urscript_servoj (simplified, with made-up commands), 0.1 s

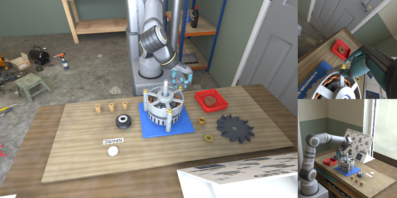R joints -17 7 -26 102 40 79 -106, 419 60 130, 0 -1 -100, 6 100 -1, 12, tips 13 22 104, 13 57 105, 5 36 62. Torso joints 404. Base. Camera 913 -127 527, -74 10 -67, 14 99 -1
servoj([-0.2987, 0.1179, -0.4521, 1.7764, 0.7025, 1.3842, -1.8463])
rq_move(216)
set_thumb([0.013, 0.022, 0.104])
set_index([0.013, 0.057, 0.105])
set_middle([0.005, 0.036, 0.062])
set_torso([0.404])
set_base([0.000, 0.000, 0.0000])

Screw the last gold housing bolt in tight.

servoj([-0.2921, 0.1479, -0.4527, 1.7505, 0.7115, 1.4266, -1.8891])
rq_move(215)
set_index([0.013, 0.058, 0.105])
set_middle([0.005, 0.037, 0.062])
set_base([0.000, 0.000, 0.0003])
